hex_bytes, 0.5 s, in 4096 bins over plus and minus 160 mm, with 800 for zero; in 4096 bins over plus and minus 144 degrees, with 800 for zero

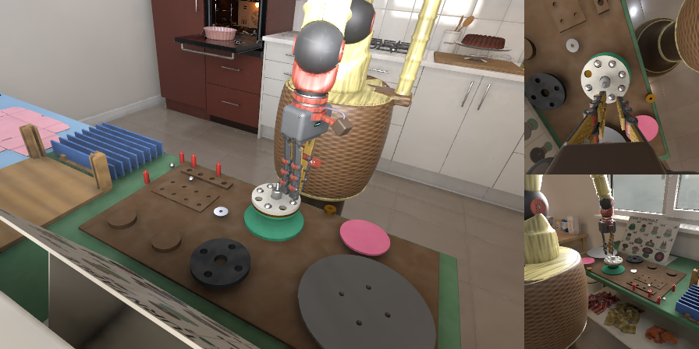R 98 357 538, -1 100 -1, 72 1 69, 21. Camera 483, 4 53 85, 100 -7 0

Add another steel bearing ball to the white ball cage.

C276E97417FC7FE84AD81
